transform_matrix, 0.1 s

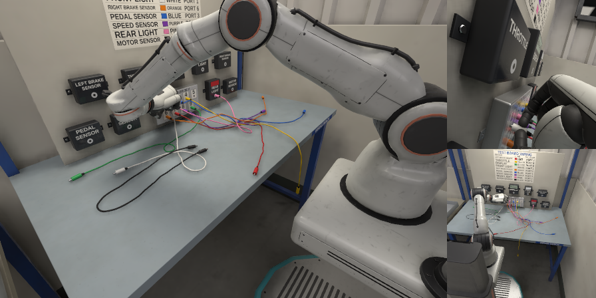R 843 11 97, 47 -45 -76, 6 -84 53, 0, tips 25 52 154, 26 78 156, 9 65 89, -14 61 80, -31 59 72. Base. Camera 85 503 422, 57 -64 -52, -76 -65 -2
matrix: 0.879 0.061 0.473 0.843 0.298 -0.844 -0.446 0.011 0.372 0.533 -0.760 0.097; gripper: 0.000; thumb: 0.025 0.052 0.154; index: 0.026 0.078 0.156; middle: 0.009 0.065 0.089; ring: -0.014 0.061 0.080; little: -0.031 0.059 0.072
base: 0.000 0.000 0.000

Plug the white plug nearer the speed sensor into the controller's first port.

matrix: 0.879 0.053 0.474 0.849 0.294 -0.843 -0.451 0.012 0.375 0.535 -0.757 0.098; thumb: 0.028 0.069 0.145; index: 0.030 0.061 0.146; middle: 0.009 0.064 0.088
